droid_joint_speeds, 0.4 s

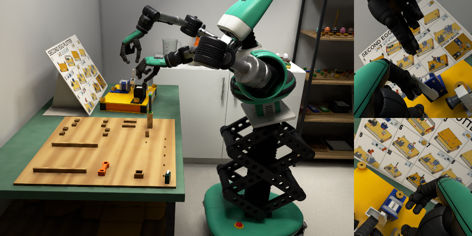R joints 131 27 -92 82 -91 81 -119, 612 -34 1036, -11 13 -98, 99 -3 -12, 24, tips 15 27 124, 24 67 125, 6 67 125, -10 40 66, -21 39 59. L joints 135 35 -110 125 38 -72 99, 561 14 971, 50 -7 -86, -85 11 -51, 13, tips 15 -31 124, 23 -59 126, 7 -59 125, -10 -40 66, -22 -39 59. Torso joints 140. Base. Camera 447 1470 1378, -3 -92 -38, -100 2 3

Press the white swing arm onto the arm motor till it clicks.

[0.17, -0.61, -0.22, -0.24, -0.24, 0.36, 0.21, 0.74, 0.000, 0.000, 0.000, 0.000, 0.000, 0.000, 0.000, 0.000, 0.000, 0.000, 0.000, 0.000, 0.000, 0.000, 0.000, -0.23, -0.28, -0.28, 0.06, -0.97, -0.44, 0.55, 1.00, 0.000, -0.012, 0.000, 0.000, 0.014, 0.000, 0.000, 0.015, 0.000, 0.000, 0.000, 0.000, 0.000, 0.000, 0.000, -0.002, 0.000, 0.000, 0.000]
